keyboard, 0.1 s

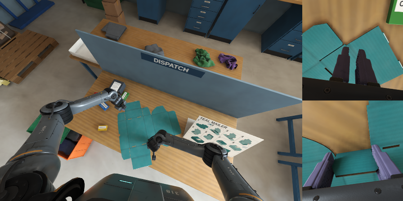R 17 919 -32, 0 100 0, -98 0 -21, 69. L -254 900 271, 0 100 0, 55 0 84, 16. Base. Head 10 69. Camera 1764, 0 93 36, 100 0 0

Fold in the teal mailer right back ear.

R> d11 w5 q3 x9
